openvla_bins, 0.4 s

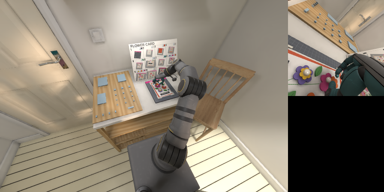R 112 -98 789, -6 62 78, -99 -15 5, 11, tips 15 23 90, 14 56 92, 6 37 62. Base. Head -18 50. Camera 578, 0 -64 -77

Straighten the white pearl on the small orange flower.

128 130 130 126 102 92 35 128 128 128 128 128 128 128 128 128 128 128 128 128 128
